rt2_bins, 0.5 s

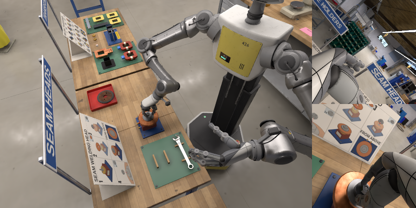R 569 -205 136, 0 0 -100, 87 -50 0, 11, tips 16 32 134, 17 72 136, 7 47 80, -11 44 71. L 647 226 535, 16 -99 -4, -98 -17 6, 104, tips 9 10 133, 25 -112 135, 7 -113 135, -11 -113 131. Base. Camera 927 370 1121, -35 -49 -80, -75 65 -7

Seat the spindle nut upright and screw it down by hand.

0 129 107 128 128 128 128 227 128 127 128 128 128 127 128 128 128 128 128 128 128 127 128 128 128 128 0 128 128 128 128 128 128 128 128 128 128 128 128 128 128 128
